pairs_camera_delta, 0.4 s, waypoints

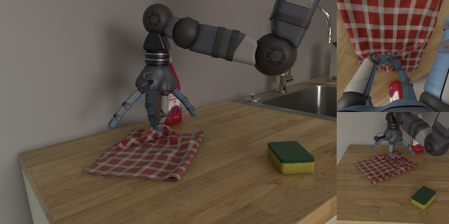R -32 30 725, -3 96 28, -50 -26 83, 1, tips 0 -10 147, 115 0 129, 0 7 146, -114 0 129. Base. Camera 276, -7 -96 -26

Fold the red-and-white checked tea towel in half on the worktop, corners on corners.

position x=+14 y=+34 z=-15 rotation rx=-1.1 ry=+1.3 rz=-4.5 grip=-1 thumb thumb_x=+0 thumb_y=+0 thumb_z=+0 index index_x=-1 index_y=+0 index_z=+0 middle middle_x=+0 middle_y=-1 middle_z=+0 ring ring_x=+0 ring_y=+0 ring_z=+0 | base forward=+0 left=+0 turn_left=+0.0
